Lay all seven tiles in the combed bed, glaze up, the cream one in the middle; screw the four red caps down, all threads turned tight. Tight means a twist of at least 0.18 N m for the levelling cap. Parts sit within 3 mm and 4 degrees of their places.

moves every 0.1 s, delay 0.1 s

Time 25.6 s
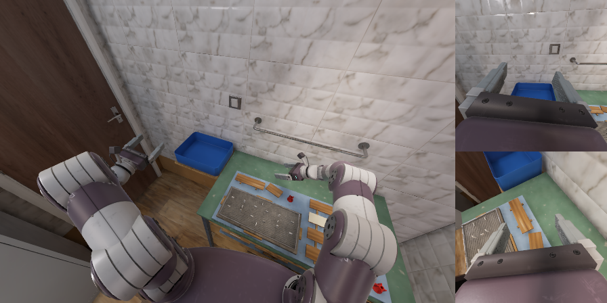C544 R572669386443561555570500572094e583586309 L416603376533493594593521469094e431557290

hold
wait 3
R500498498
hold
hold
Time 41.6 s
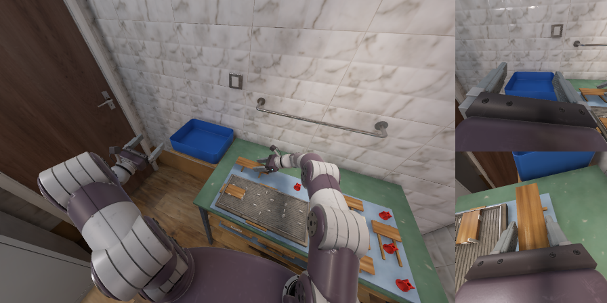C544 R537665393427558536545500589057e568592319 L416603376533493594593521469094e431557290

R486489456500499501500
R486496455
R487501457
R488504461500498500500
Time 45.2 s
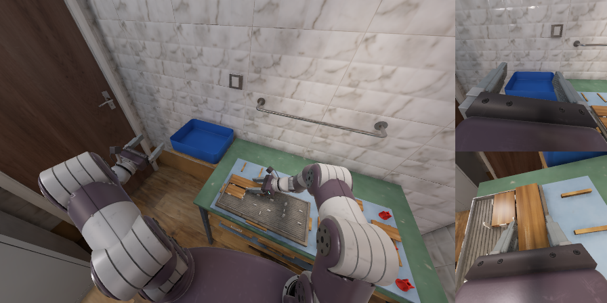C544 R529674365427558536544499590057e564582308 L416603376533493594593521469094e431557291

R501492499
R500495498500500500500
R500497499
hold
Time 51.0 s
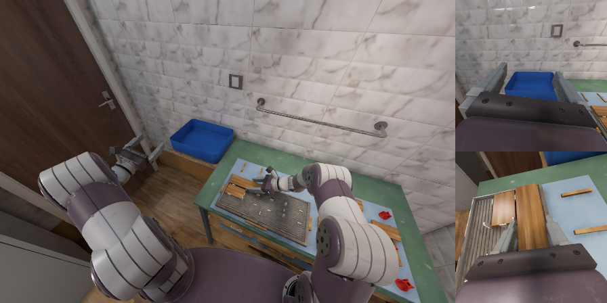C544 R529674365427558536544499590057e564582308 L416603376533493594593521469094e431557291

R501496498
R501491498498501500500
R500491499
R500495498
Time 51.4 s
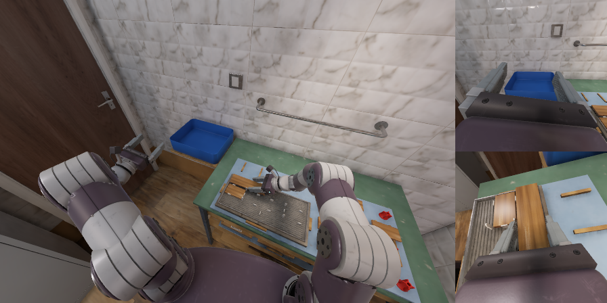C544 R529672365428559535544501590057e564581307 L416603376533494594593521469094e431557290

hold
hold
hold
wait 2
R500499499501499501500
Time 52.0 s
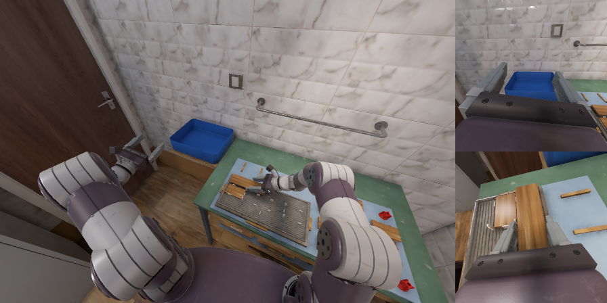C544 R529672365427559535544501590057e564580307 L416603376533493594593521469094e431557290

hold
R501501500
R501503500
R500504499
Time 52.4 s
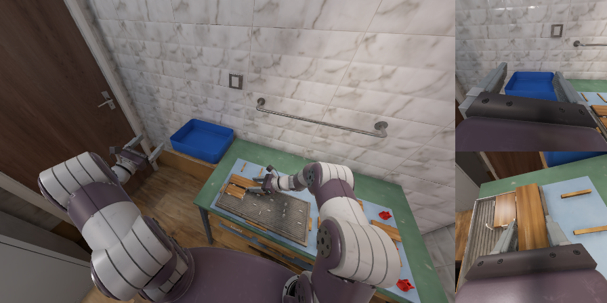C544 R529673365427558535543500590057e564581308 L416603376533493594593521469094e431557290

R500503498
R500503498
R501502499
hold
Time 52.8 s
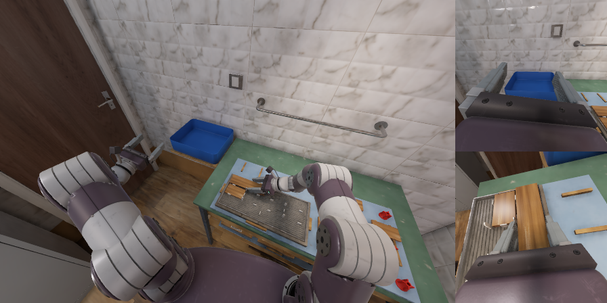C544 R529674365427558536543499590057e564583309 L416603376533493594593521469094e431557291

hold
hold
R501497499
R501493499498501500500
R501492499
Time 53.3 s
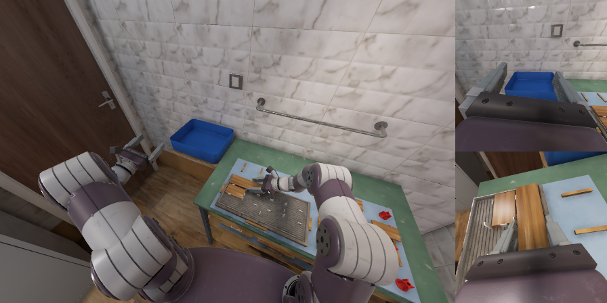C544 R529674365427559535544500590057e564581308 L416603376533494594593521469094e431557291

R500495498500500500500
hold
hold
hold
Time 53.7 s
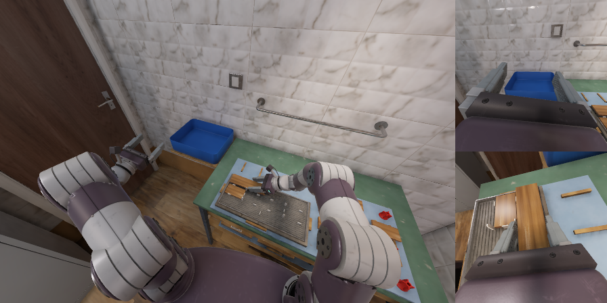C544 R529672365427559535544501590057e564580308 L416603376533493594593521469094e431557290

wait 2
R501500498503500499500
R501503498506500498500
R500504499506500498500
R500503499505499499500
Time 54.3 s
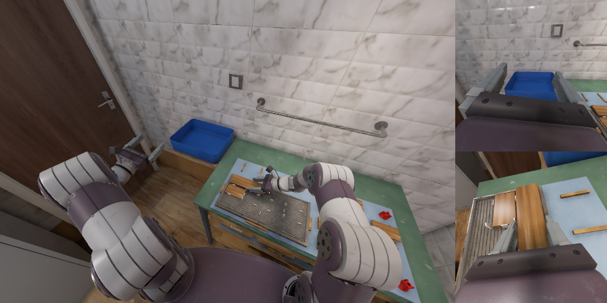C544 R529673364428559537544497590057e564581307 L416603376533493594593521469094e431557290

R500502499503499499500
R500501499
R500500499501500500500
hold
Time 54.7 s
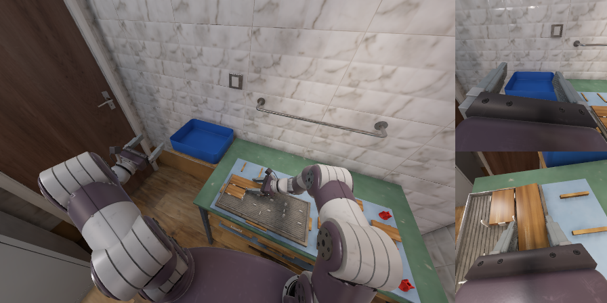C544 R529675365429558540543491590057e563582307 L416603376533493594593521469094e431557290

hold
hold
hold
R500499499500500500510
hold
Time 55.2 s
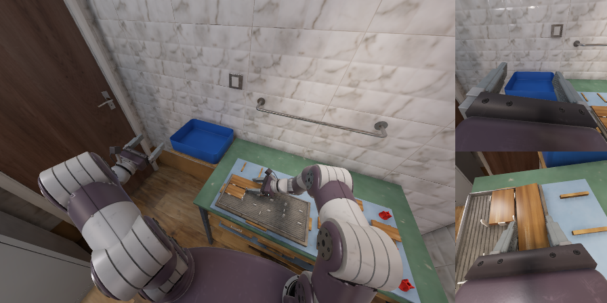C544 R529675365429558540543491590058e563582307 L416603376533493594593521469094e431557291

hold
hold
R501493499
R501483499
R510477497499500500514
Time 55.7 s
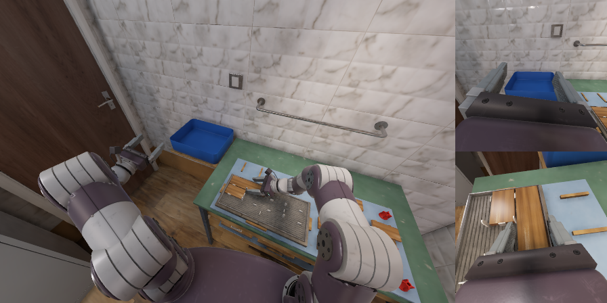C544 R529673365429558540543491590067e563579305 L416603376533494594593521469094e431557290

R526478495498501500500
R540484493498501500500
R548492492497500500500
R552497491497500500500
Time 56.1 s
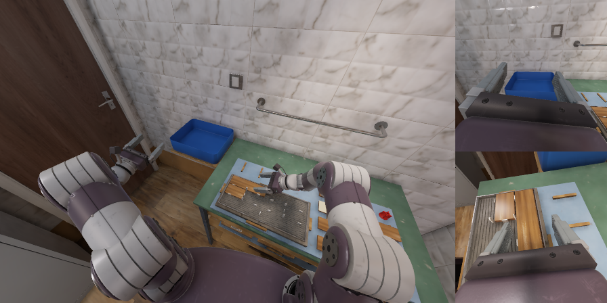C544 R539665363430559540544493589081e568575303 L416603376533493594593521469094e432557291

R553499491497500500500
R551499491497500500500
R548499491497500500500
R540501493497500499500
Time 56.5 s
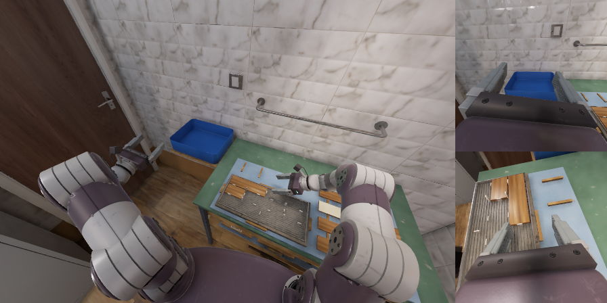C544 R560664360429560537544497590081e580576301 L416603376533493594593521469094e431557291

R527503495
R514503497499500500500
R505501499
hold
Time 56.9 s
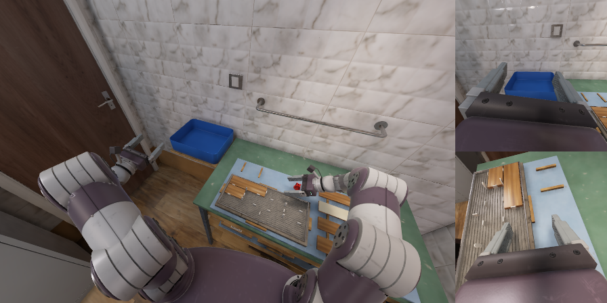C544 R572665358429561535544499590081e587579300 L416603376533493594593521469094e431557291

hold
hold
hold
B500499500
B498494500
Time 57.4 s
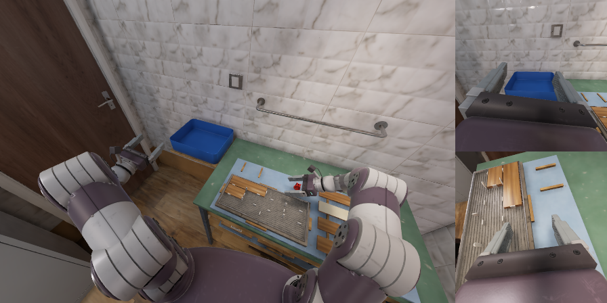C544 R573665358429561535544499590081e587579300 L416603376533493594593521469094e431557291

B495483500
R502499498500500500500 B492471500
B489460500
B486451500
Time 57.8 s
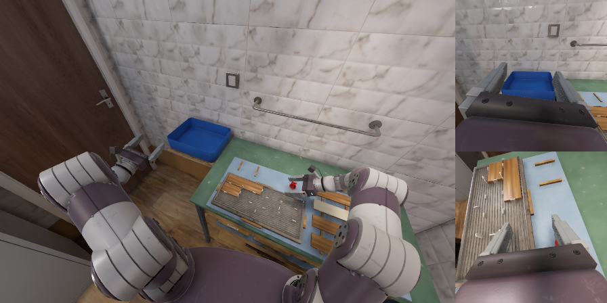C544 R574665358430562535544499590081e589579299 L417603376534493594593521468094e433556290

R502500498 B484444500
B482440500
B482439501
B483440501
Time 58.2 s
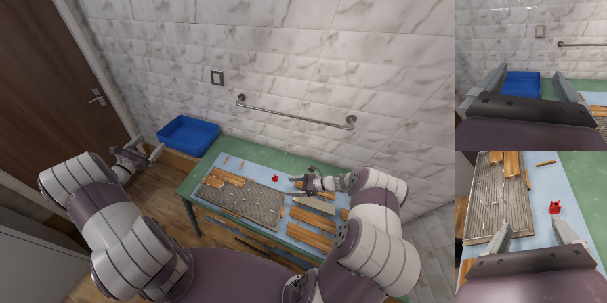C544 R573665358429562535544499590081e587579300 L416603376533493594592521469094e431557291

B484443500
B486450500
B488459500
B491468500
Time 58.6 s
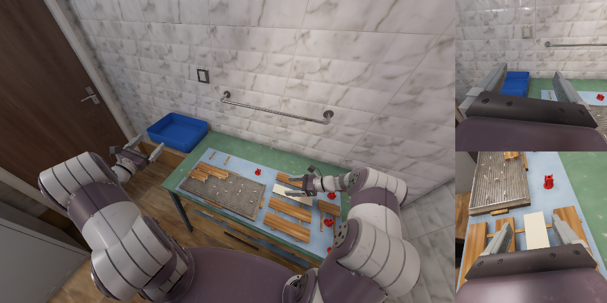C544 R572666359429561535544499590081e584579302 L415603376533493594592522469094e428557292

B494480500
B497492500
hold
hold
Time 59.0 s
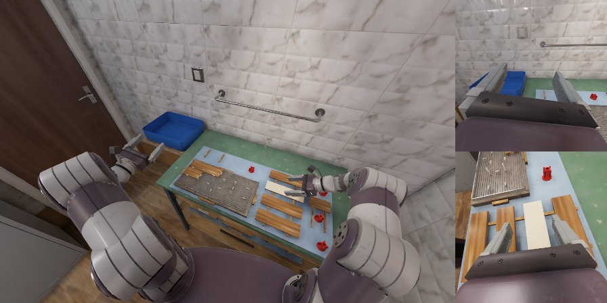C544 R572666359429561535544499590081e586579301 L415603376533493594593521469094e430557291

hold
hold
hold
hold
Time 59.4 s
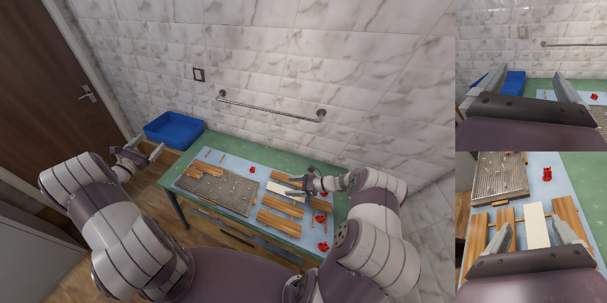C544 R573666358429562535544499590081e587579300 L416603376533493594593521469094e431557291

hold
hold
hold
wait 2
R500513503500499500492
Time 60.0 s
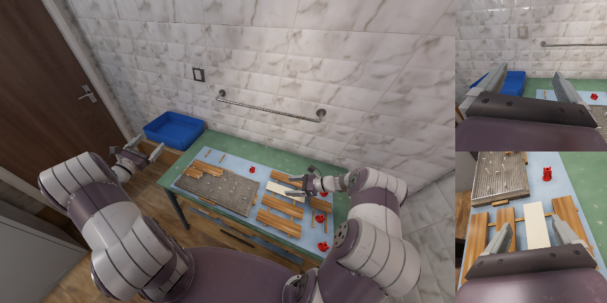C544 R573665358430562535544499590081e587579300 L416603376533493594593521469094e431557291

R500526507499499501500
R500527505499499501500
R500521501
R500513499
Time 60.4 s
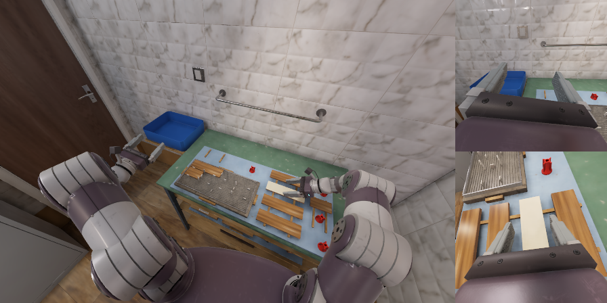C544 R573674360428561533542501591073e589587303 L416603376533494594593521469094e431557290

R499507498
hold
R500500500
hold
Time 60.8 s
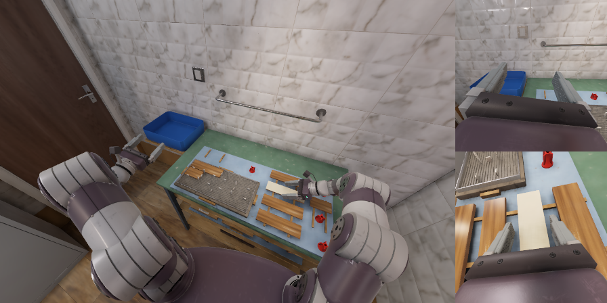C544 R573678360428561533543501591073e589590304 L416603376533493594593521469094e431557291

R500499499500500500460
R500499499500500500460
R500499499500500500460
R500499499500500500490
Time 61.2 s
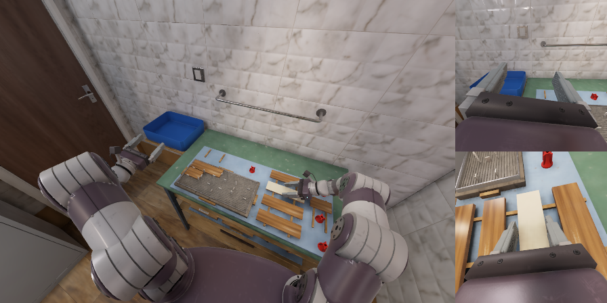C544 R573678361428561533543501591057e589590304 L416603376533493594593521469094e431557291

R500499499500500500490
R500499499500500500490
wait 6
R499499499
hold
hold
R500486499
R498472499
R488462500
R475459502
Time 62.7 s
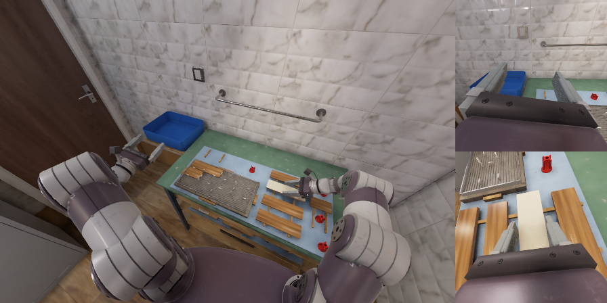C544 R572673360429562533543501590057e588585303 L416603376533494594593521469094e431557290

R461469505
R450484507
R446494508
R445497508501500500500
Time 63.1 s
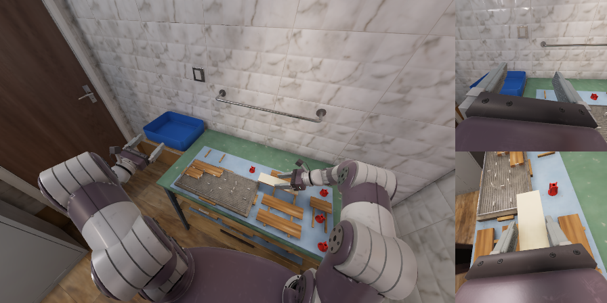C544 R554661363429562533543501590057e574573302 L416603376533493594593521469094e431557291

R444497508
R444498507
R445498507
R445498507
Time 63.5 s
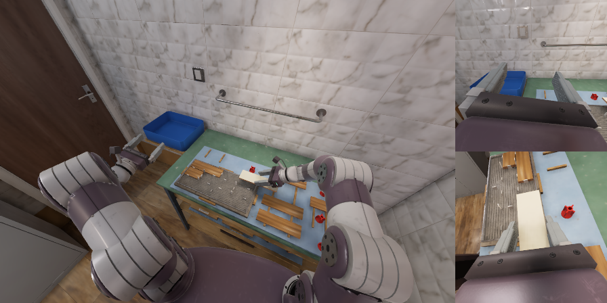C544 R532660366429562533543500590057e564571304 L416603376533493594593521469094e431557290

R445498507501500501500
R444498507
R444498507
R445498507
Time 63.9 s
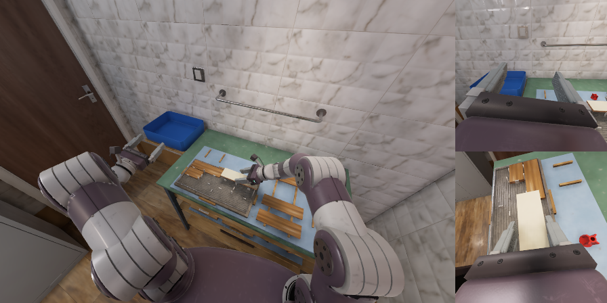C544 R508660369429562533543500590057e551572305 L416603376533494594593521469094e432557290

R447500507
R451502507
R464507504
R480509502
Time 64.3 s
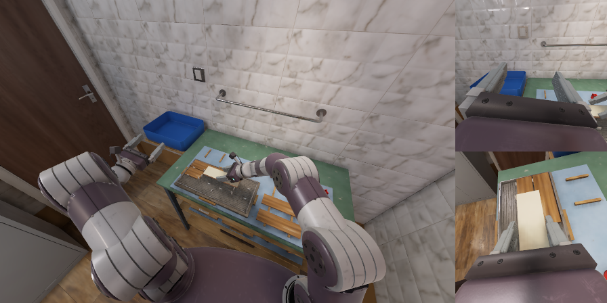C544 R485661373429562533543500590057e538575307 L416603376533494594593521469094e432557290

R492505501
hold
hold
hold
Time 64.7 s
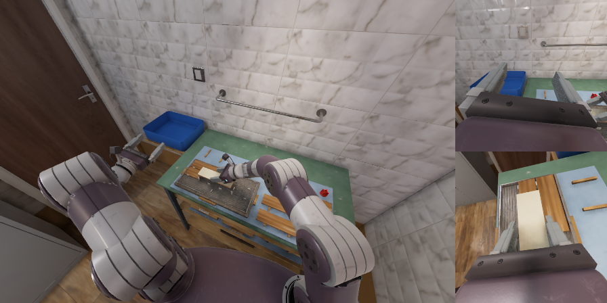C544 R480664373429562533543500590057e535578308 L416603376533494594593521469094e432557290

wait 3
R502499499
hold
R501498499
hold
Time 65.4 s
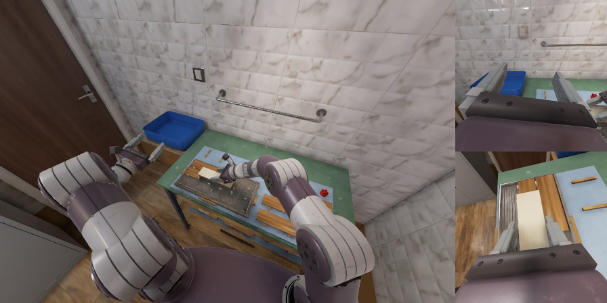C544 R480664374429562534543500590057e535578308 L416603376533493594593521469094e432557290

hold
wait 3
R503499496500499501500
R505499494
R504500495
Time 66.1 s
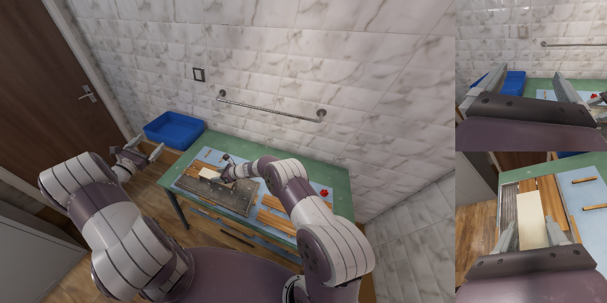C544 R481664373428562533542500591057e535578308 L416603376533493594593521469094e432557290

R501502497499500500500
R500506498
R501509499
R501511499
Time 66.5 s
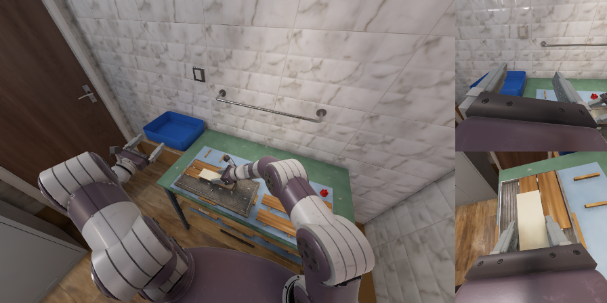C544 R481667372428562532542501591057e535579309 L416603376533493594593521469094e432557290

R501511499
R501509499
R501506499
R501504499
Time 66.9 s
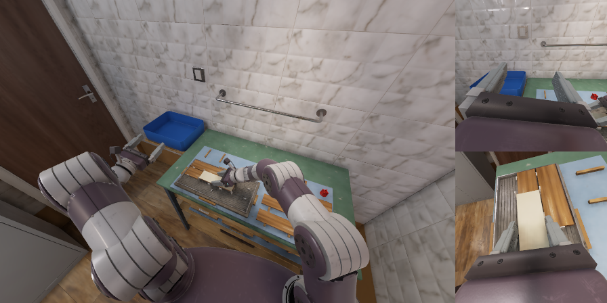C544 R481672372428562532542501591057e535584310 L416603376533493594593521469094e432557290

R501503499
R501502499
R501501498
hold
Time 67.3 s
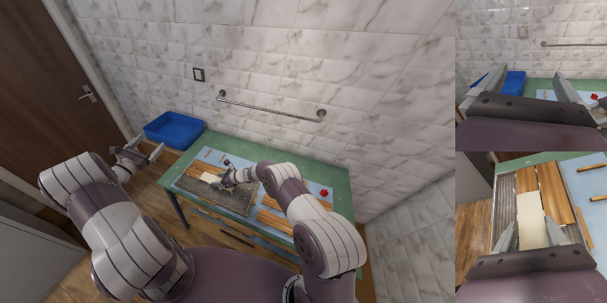C544 R481674372429562532542501591057e535585311 L416603376533493594593521469094e432557290

hold
hold
R500499499500500500510
hold
hold
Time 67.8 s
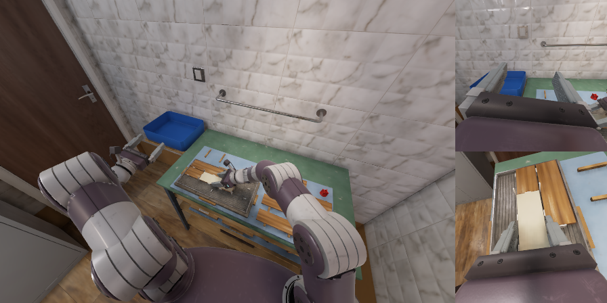C544 R481674372429562532542501591067e535585311 L416603376533493594593521469094e432557290

hold
R501493499
R501481499
R512477494
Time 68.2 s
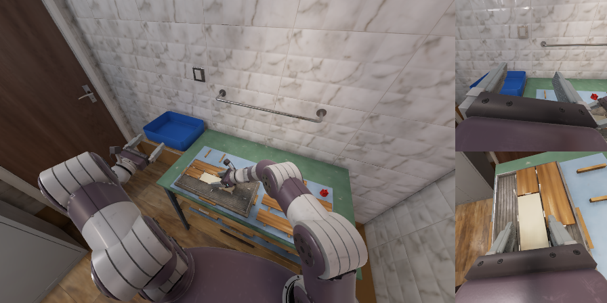C544 R481672372429562532542501591067e535584310 L416603376533493594593521469094e432557290

R530483487
R543491481501500500500
R549496479
R551499478500500500515
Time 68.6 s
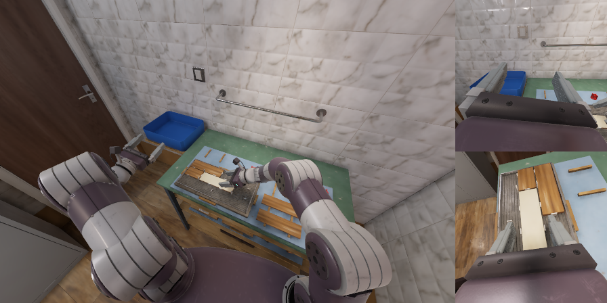C544 R494665367429562533542500591067e541576306 L416603376534493594593521468094e432557291

R551500478
R551500478
R551500478
R551500477
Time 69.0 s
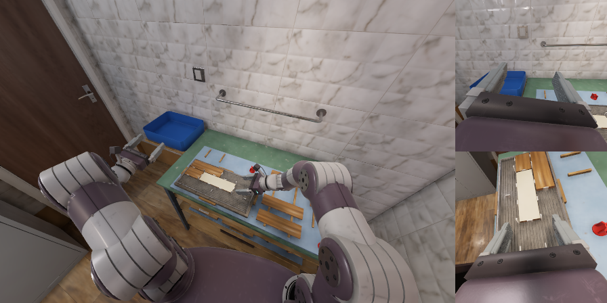C544 R516665358429562534543500590082e554572301 L416603376534493594593521468094e431557291

R551501477
R551500478500500499500
R550500478
R550500477
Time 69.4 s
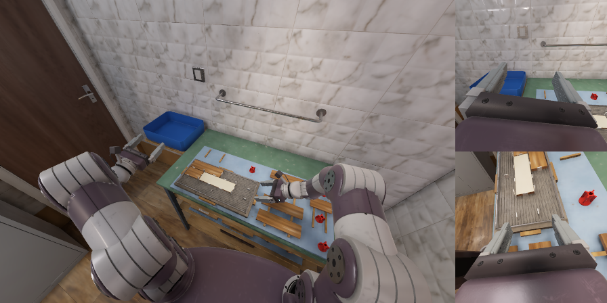C544 R538665349429562534543499590082e566570297 L416603376534493594592521468094e431557291

R551501477
R550501478
R548501479
R540501482500501499500
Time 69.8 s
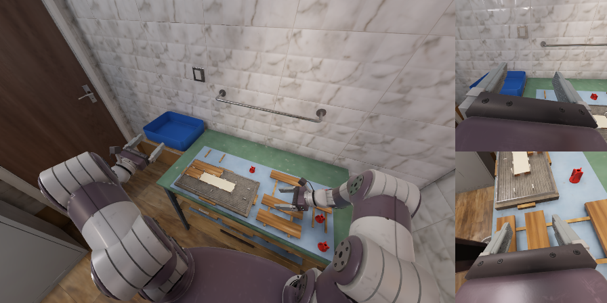C544 R559665340429561534543499590082e579570291 L416603376534493594592521468094e431557291

R527503487
R515503493
hold
hold
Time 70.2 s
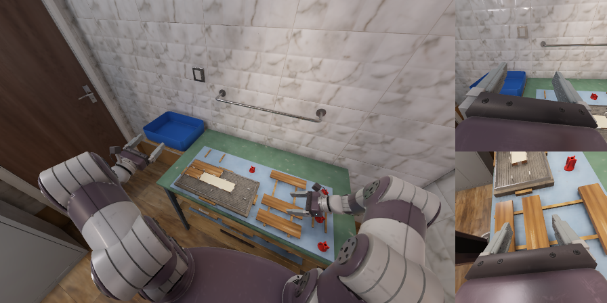C544 R569666336430562535544499590082e586572288 L416603376533493594593521469094e431557291

hold
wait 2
R499500499
hold
hold
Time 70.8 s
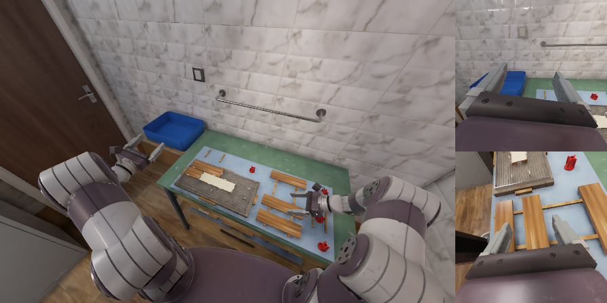C544 R569666336430562535544499590082e586572288 L416603376533493594593521469094e431557291

hold
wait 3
R500511502499499500492
R499523505498499500500
R500524504
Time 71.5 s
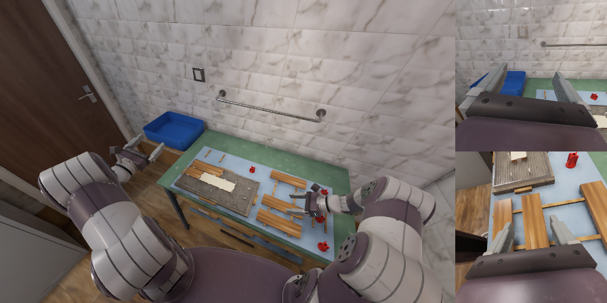C544 R569670337429562534543500590074e587574290 L416603376533493594593521469094e431557291

R501520501
R500513499
R500507499
hold
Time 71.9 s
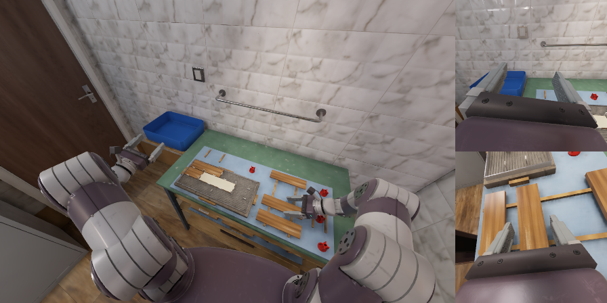C544 R569678337429562533543501590074e589581293 L416603376533494594593521469094e431557291

R500500499
R500499499500500500460
R500499499500500500460
R500499499500500500460
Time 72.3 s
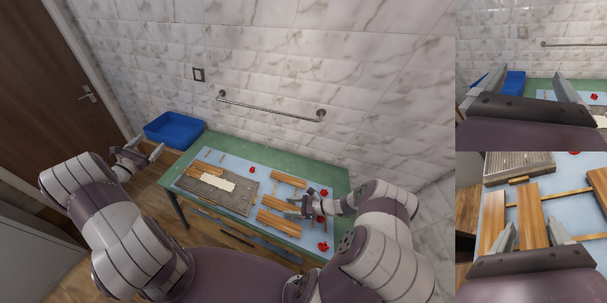C544 R569678337429563533543501590057e589581293 L416603376533493594593521469094e431557291

R500499499500500500490
R500499499500500500490
R500499499500500500490
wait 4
R500487499
R498474500
R491464504
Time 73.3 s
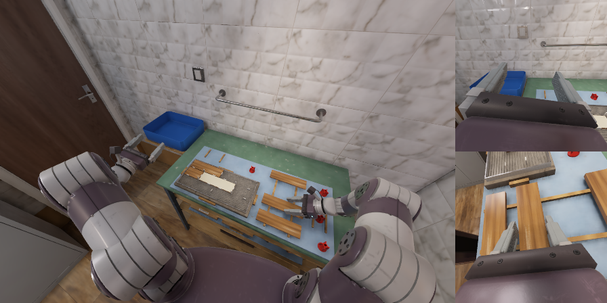C544 R569675337430563533543501590057e588580292 L416603376533494594593521469094e431557290

R483460510
R471470518
R461483525
R457492528
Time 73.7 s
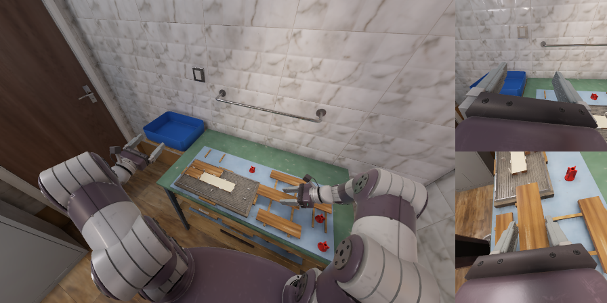C544 R559662344430563533543501590057e580569291 L416603376533493594593521469094e431557291

R457497528501500500500
R457498528
R456498529
R456499528
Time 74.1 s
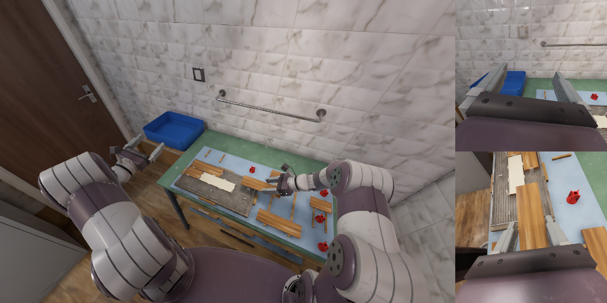C544 R538661358430564533543501590057e566569299 L416603376533494594593521469094e431557291

R457499529
R458501527
R462504524
R474507517
